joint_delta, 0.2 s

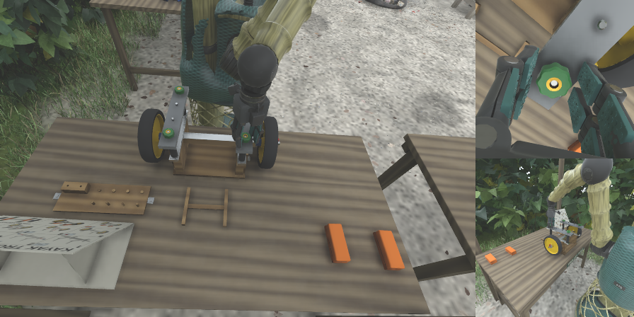R joints 151 -3 -91 122 32 -65 -53, 221 -673 258, 0 0 -100, 80 61 0, 44. Torso joints 440. Base. Camera 278 -1115 768, -9 57 -82, 96 27 8

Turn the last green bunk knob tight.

R574502550500426538318500 B500500500
